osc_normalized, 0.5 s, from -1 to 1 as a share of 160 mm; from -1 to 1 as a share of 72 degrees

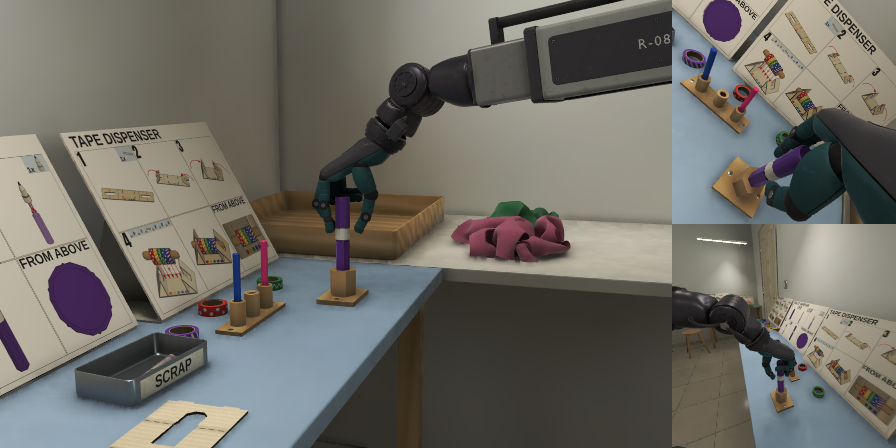R 633 -254 919, -1 -1 -100, 99 -15 -1, 29, tips 15 26 122, 23 69 123, 6 70 122, -9 32 78, -18 32 71. Base. Camera 516 857 1117, 12 -98 -17, -99 -12 -1

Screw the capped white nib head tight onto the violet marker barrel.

[0.012, -0.010, -0.004, -0.002, 0.005, 0.795, 0.38, 0.000, 0.000, 0.000, 0.000, 0.000, 0.000, 0.000, 0.000, 0.000, 0.000, 0.000, 0.000, 0.000, 0.000, 0.000, 0.000, 0.000, 0.000]
